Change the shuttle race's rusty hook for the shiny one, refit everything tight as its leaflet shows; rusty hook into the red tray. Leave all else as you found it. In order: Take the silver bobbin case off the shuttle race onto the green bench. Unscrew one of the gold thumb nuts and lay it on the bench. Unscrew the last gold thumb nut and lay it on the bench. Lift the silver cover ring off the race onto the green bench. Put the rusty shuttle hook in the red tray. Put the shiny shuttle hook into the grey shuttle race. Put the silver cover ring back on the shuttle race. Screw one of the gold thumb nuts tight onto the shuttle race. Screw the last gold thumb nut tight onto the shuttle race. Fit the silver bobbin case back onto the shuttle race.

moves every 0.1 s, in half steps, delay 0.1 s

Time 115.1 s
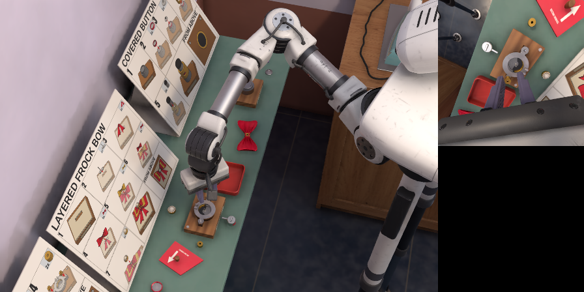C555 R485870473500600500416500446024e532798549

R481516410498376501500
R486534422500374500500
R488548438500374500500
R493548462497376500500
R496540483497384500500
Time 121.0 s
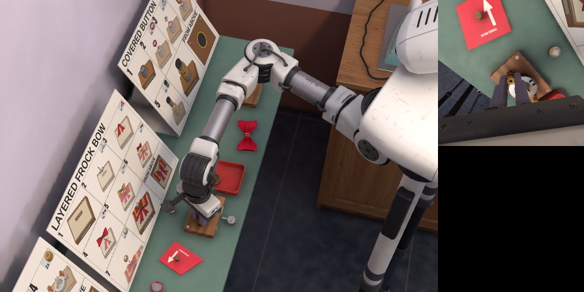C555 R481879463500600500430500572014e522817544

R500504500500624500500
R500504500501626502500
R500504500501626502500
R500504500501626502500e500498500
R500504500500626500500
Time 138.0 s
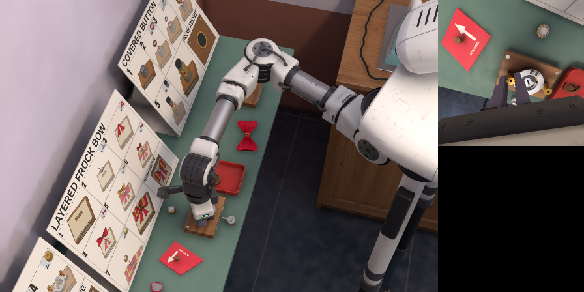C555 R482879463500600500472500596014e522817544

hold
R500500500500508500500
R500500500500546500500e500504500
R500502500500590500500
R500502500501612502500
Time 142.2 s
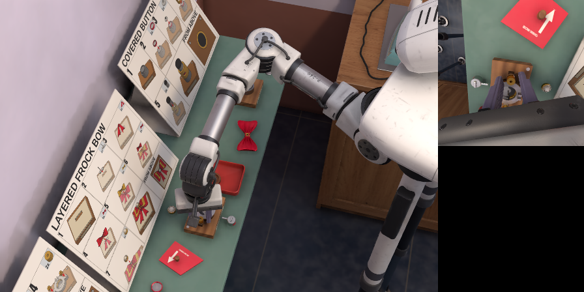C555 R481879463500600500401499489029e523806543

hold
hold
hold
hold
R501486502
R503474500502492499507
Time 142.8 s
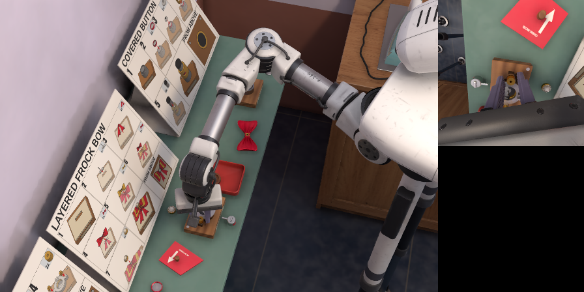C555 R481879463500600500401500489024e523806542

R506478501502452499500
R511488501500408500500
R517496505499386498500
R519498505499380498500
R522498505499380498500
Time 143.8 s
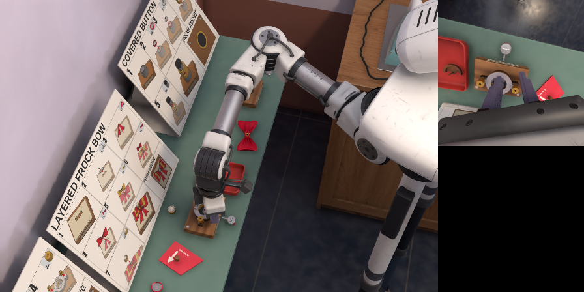C555 R490875465500600500527500404031e526809547

R524504504499380498500
R524506504499380498500
R522506505500380500500
R522506505500380500500
R524506504499380498500
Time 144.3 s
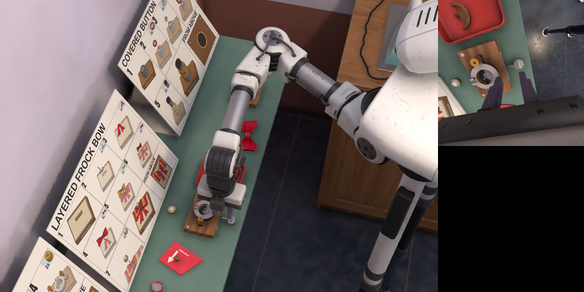C555 R496876466500600500598500478031e528813550

R521508504499380498500
R517512505499380498500
R512514503500380500500
R508512501500378500500e501516502
R506508501500386500500e500516500
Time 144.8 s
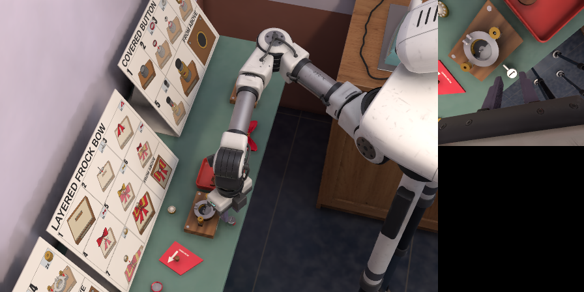C555 R501879467500600500565500576031e530816552

R503506500499428498500
R500502500500472500500
hold
hold
R502520499
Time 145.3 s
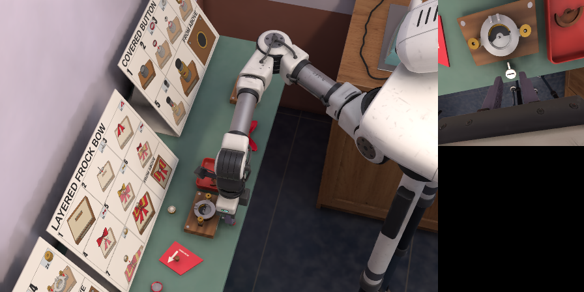C555 R501880467500600500527500596031e530818553

R502536499
R502534499
R500520500
hold
R500502500
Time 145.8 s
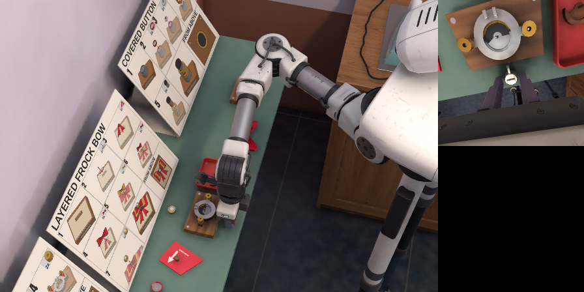C555 R501886467500600500527500596031e530821552

hold
R500500500500500500469
hold
hold
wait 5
R500486500
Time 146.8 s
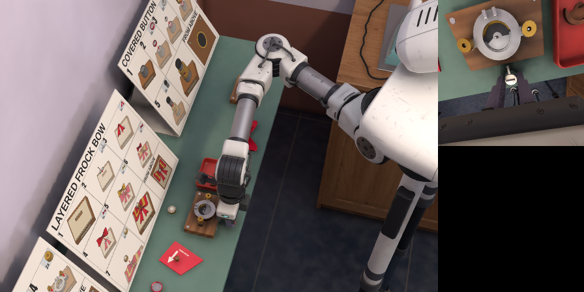C555 R501886467500600500527500596022e530821552

R497470500
R485450504
R469440509
R444448517
R428468519
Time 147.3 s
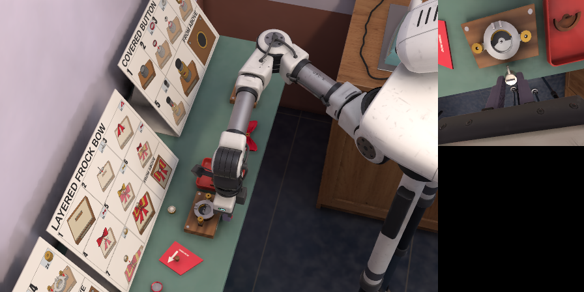C555 R498877468500600500527500596022e530816552

R433490518
R447502514500500500500
R471506508
R490504503
hold
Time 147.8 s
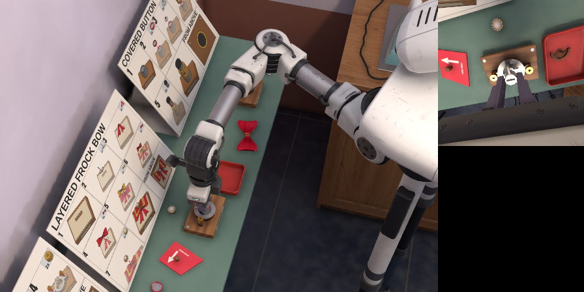C555 R484873472500600500527500596022e528815550

hold
hold
R500502500
R500506500
R500510500
R500510500
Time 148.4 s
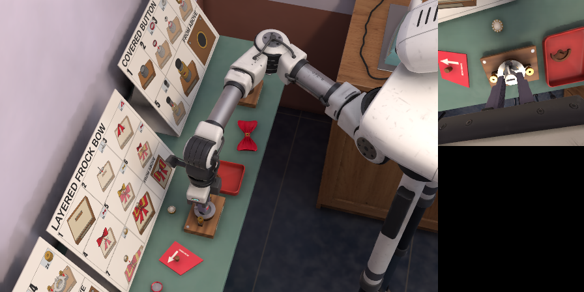C555 R484874472500600500527500596022e528815550

R502512499
R502512499
R500512500
R500512500
R500512500
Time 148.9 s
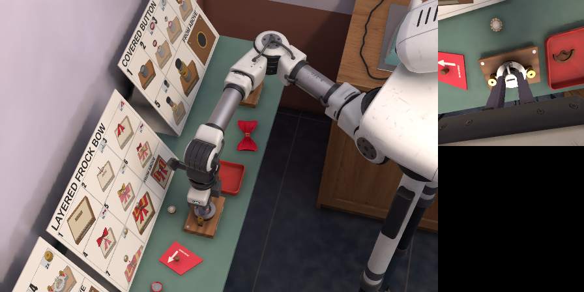C555 R484877472500600500527500596022e528817550

R500512500
R500508500
hold
hold
R500500500
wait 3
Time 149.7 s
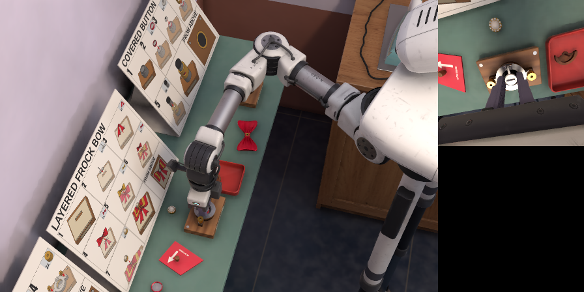C555 R484879472500600500527500596022e528817551

R500500500500500500515
R500500500500500500509
hold
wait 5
R499498498
R500494497
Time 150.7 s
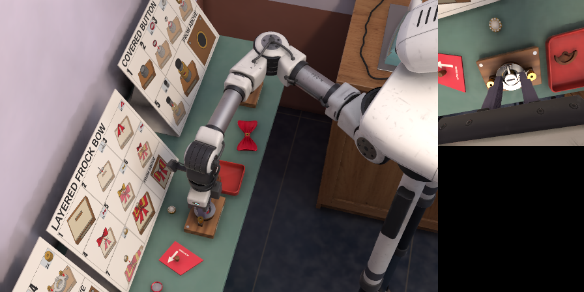C555 R484879472500600500527500596031e528817551

R502484499
R500474500500500500539
R501460502
R504448499
R513442497
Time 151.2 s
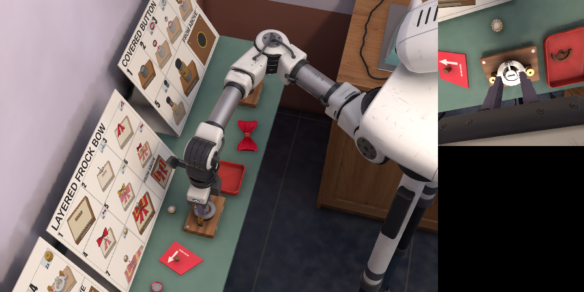C555 R484874471500600500527500596031e528815550

R521446494
R525462493
R525480493
R516492495
hold
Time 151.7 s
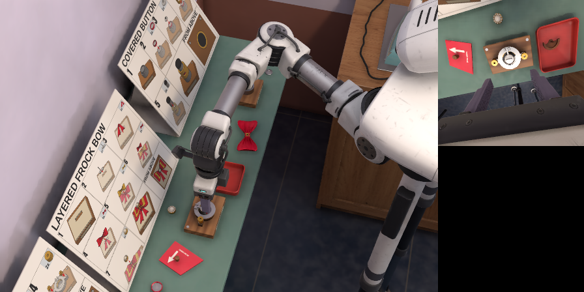C555 R489862470500600500527500596070e530809551

hold
hold
hold
hold
hold
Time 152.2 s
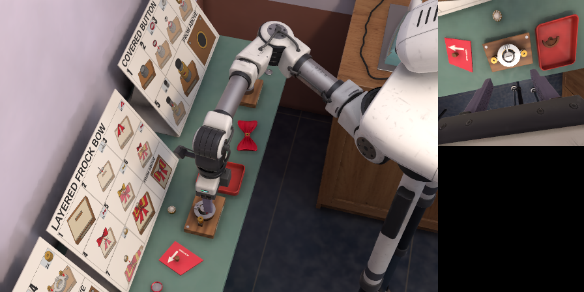C555 R490862470500600500527500596070e530808551

hold
hold
hold
hold
hold
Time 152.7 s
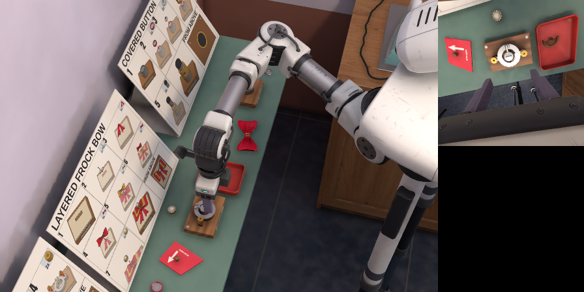C555 R490862470500600500527500596070e530808551

done
